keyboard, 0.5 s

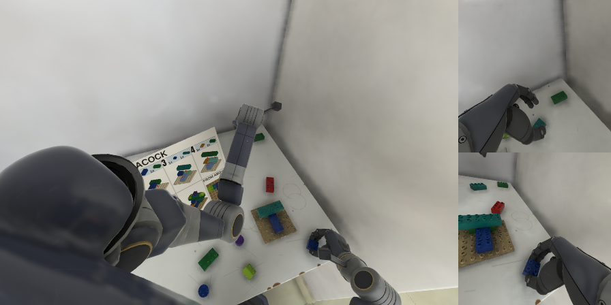R 287 693 169, -30 94 14, 44 0 90, 27, tips 15 25 124, 24 66 125, 6 66 125, -10 40 64, -21 39 58. L 90 555 571, 26 96 10, 34 1 -94, 46, tips 15 -16 124, 24 -77 125, 7 -77 125, -10 -40 66, -21 -39 59. Base. Head 33 50. Camera 711, 0 77 64, 100 0 0

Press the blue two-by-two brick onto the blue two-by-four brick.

R> a2 r17 w1 e1 x15 thumb 0 2 0 index 0 -3 0 middle 0 -2 0 ring 0 0 -5 little 0 0 -3
